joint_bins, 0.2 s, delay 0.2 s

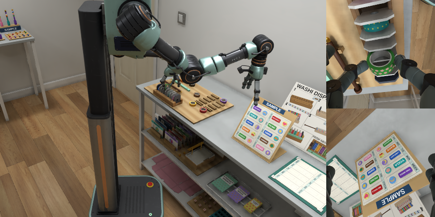R joints 41 -16 73 -13 -114 -85, 594 -113 306, 0 0 -100, 0 100 0, 126, tips 0 -75 146, 12 74 147, -12 74 147. L joints -26 13 116 0 -97 27, 252 335 101, -11 21 -97, -92 -38 3, 58, tips 0 28 149, 12 -71 147, -12 -24 150. Torso joints 905. Base. Camera 115 -1217 943, 6 84 -55, 100 -5 4

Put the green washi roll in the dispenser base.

128 128 128 129 128 128 255 128 128 128 128 128 128 128 128 128 132 121 116 119 134 126 88 128 128 128 128 128 128 128 128 128 128 128 128 128
